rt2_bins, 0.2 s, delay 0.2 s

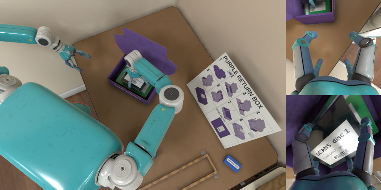R 472 -22 58, 0 0 -100, -100 -2 0, 120, tips 0 -67 123, 82 0 119, 0 67 124, -77 0 121. L 354 256 158, 15 -49 -86, -75 -62 23, 100, tips 0 57 123, 57 0 124, 0 -56 123, -56 0 123. Base. Camera 122 -297 1018, 28 18 -94, 53 -85 -1

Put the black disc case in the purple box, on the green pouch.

0 128 128 124 128 128 128 42 128 128 128 128 128 128 128 128 128 128 128 128 128 128 128 128 128 128 53 128 128 128 128 128 128 128 128 128 128 128 128 128 128 128
